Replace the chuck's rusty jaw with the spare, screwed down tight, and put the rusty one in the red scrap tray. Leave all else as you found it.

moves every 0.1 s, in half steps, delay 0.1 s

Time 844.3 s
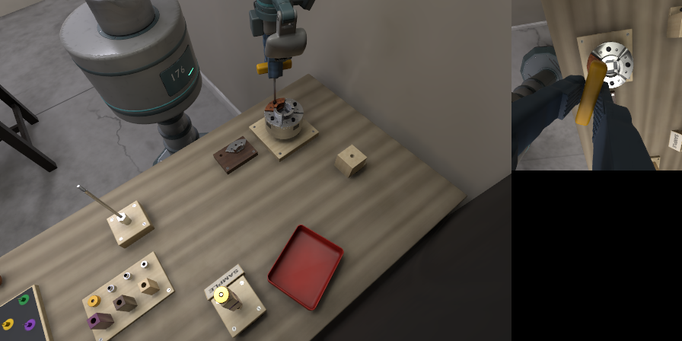C559 R502610377499600499520499402016e447474410

hold
hold
R500498502500480500500
R502498502500454500500
R503498505500426500500
R504498506500404500500
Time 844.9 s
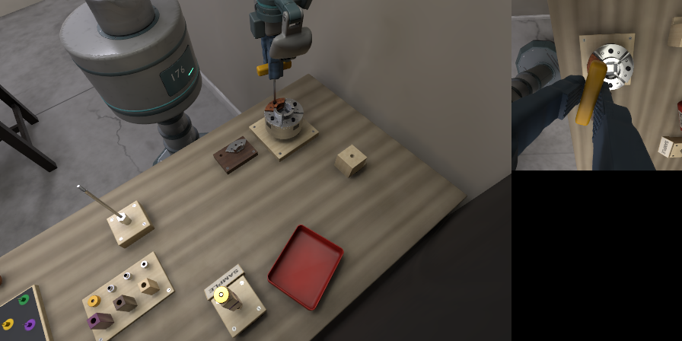C559 R502610377500600499535499406016e448475410

R505498507500392500500
R503498508500390500500
R502498509502390499500
R501498511502392499500
R498498511502392500500
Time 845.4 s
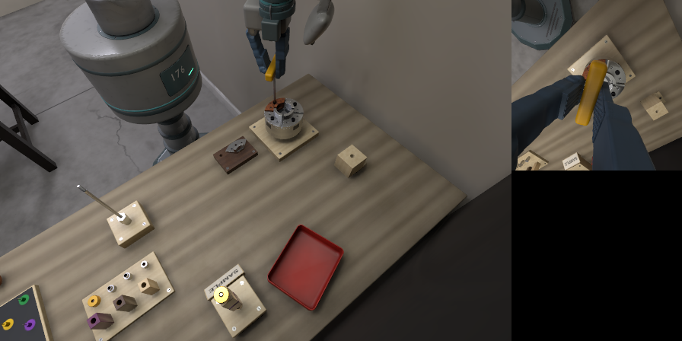C559 R504610378501600498597499477016e448474411

R498498510502390500500
R496498510502390500500
R494498510502390501500
R492498509502390501500
R491498508501390501500
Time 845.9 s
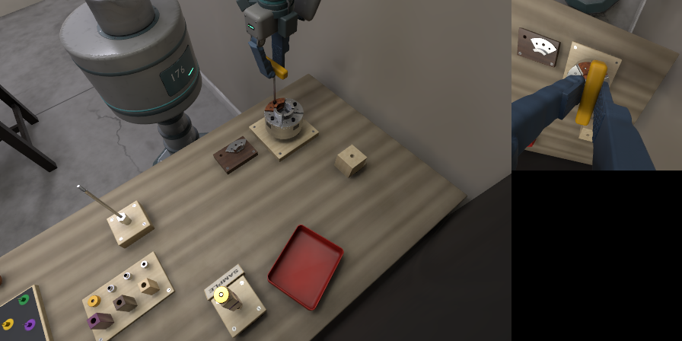C559 R503610380501600499570500571016e447474411

R490498506503392501500
R491498504503392501500
R490498502502390502500
R490498502500390502500
R490498499499390502500
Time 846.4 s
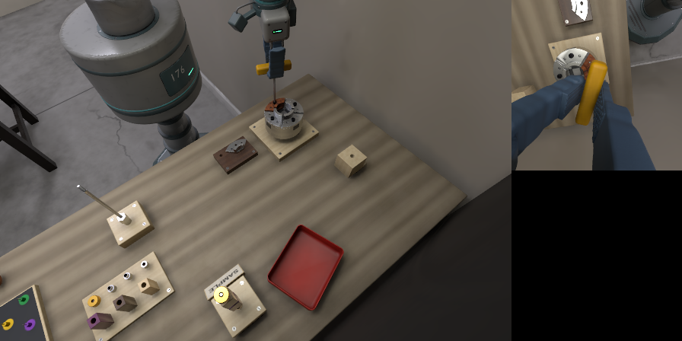C559 R501610381501600501475500597016e446474411

R492498498501390503500
R492498497502390501500
R493498495501390502500
R495498496500390500500
R496498495499390502500
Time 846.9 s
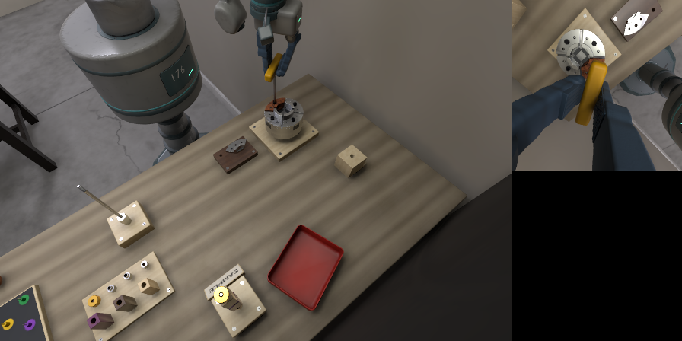C559 R500610379500600501404500528016e446473411

R498498496498390502500
R499498496500396502500
R499498496500416500500
R499498497502442501500
R500492500
